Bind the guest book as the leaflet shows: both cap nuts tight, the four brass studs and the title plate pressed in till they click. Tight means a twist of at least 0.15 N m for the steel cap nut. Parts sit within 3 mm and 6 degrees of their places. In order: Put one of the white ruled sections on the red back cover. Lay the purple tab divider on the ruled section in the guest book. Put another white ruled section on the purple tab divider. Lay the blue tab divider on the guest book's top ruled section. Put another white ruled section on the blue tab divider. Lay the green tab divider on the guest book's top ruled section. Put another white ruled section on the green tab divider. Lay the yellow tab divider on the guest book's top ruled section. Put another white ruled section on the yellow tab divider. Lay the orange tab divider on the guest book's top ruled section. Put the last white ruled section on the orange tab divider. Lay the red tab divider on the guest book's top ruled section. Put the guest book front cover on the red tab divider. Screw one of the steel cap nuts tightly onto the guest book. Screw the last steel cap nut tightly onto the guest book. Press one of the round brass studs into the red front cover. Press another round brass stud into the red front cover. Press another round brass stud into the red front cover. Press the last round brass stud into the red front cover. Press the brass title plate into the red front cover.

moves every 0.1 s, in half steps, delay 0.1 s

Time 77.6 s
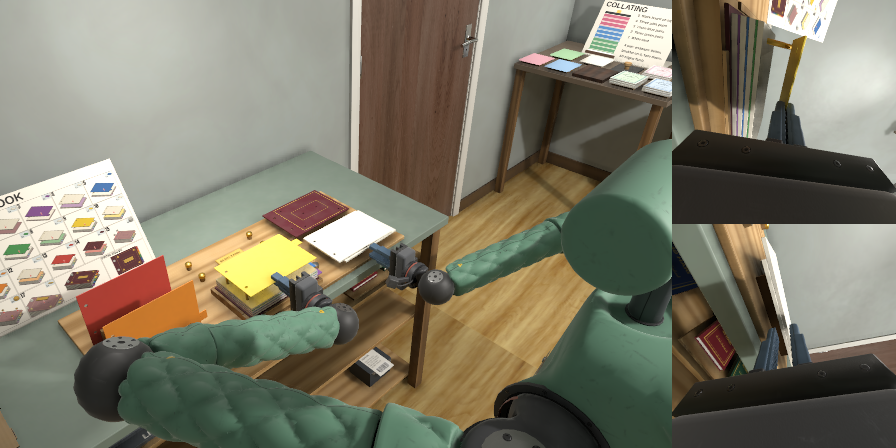C535 R523728546430500572500400500017e679695538 L462714499430500571500400500001e423660377

R473496524502498502500 L498504496
R475496524502498502496 L498508496
R483498515 L500510496
R490498507 L500510496e505508510
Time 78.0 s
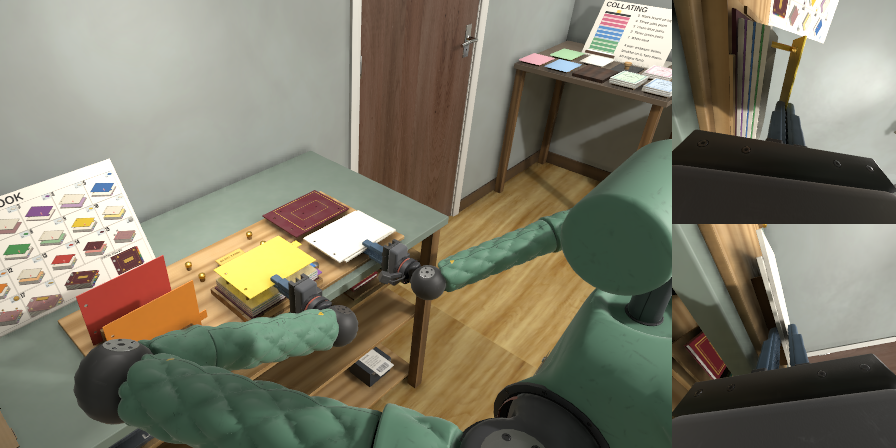C535 R518728551430499571501400499013e676696539 L462715499430500571500400500001e423661376

R498500500 L500508496
R502502496
R507502490
R513500483
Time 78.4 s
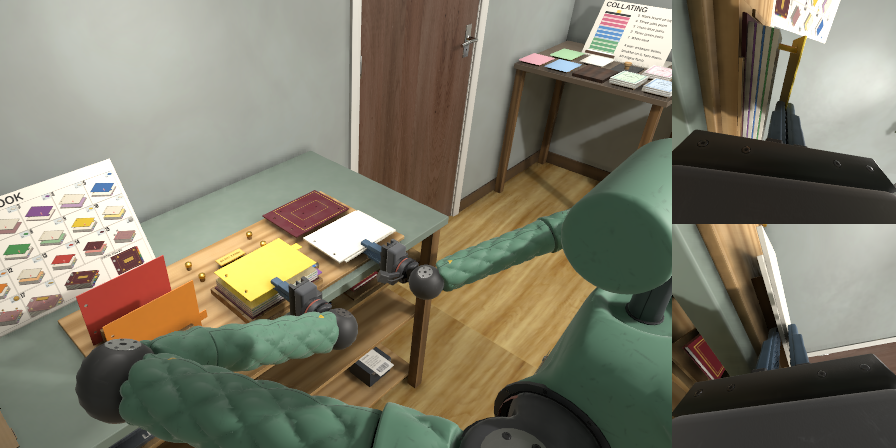C535 R518729551430499571501400499014e675696539 L462717499430500571501400500001e423661377

R519500479
R519500479
R513500483
R509498487e496496502
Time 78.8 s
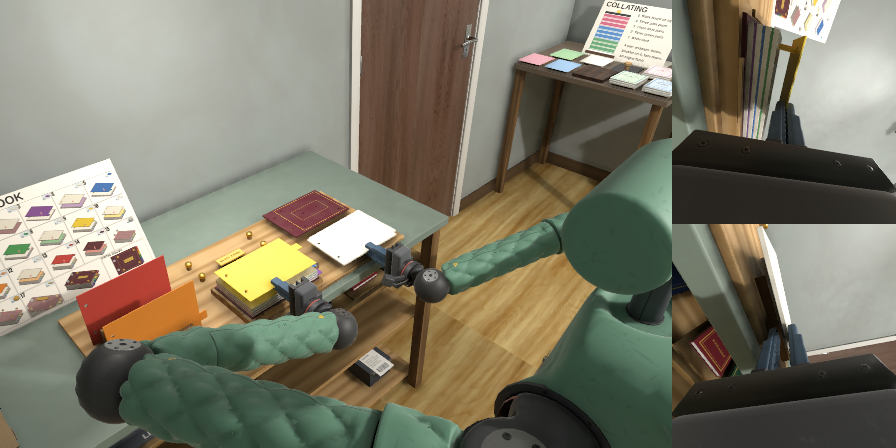C535 R521729548430499571501400499014e677697538 L462717499430500571500400500001e423661377

R506492494
R504486496
hold
hold
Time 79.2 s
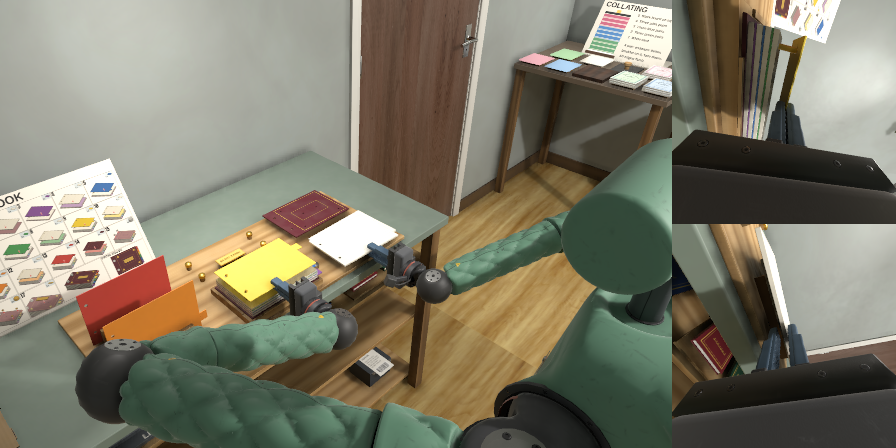C535 R522728547430499571501400499013e678695538 L462717499430500571500400500001e423661377

hold
R500496498500500500487
hold
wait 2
R500496496
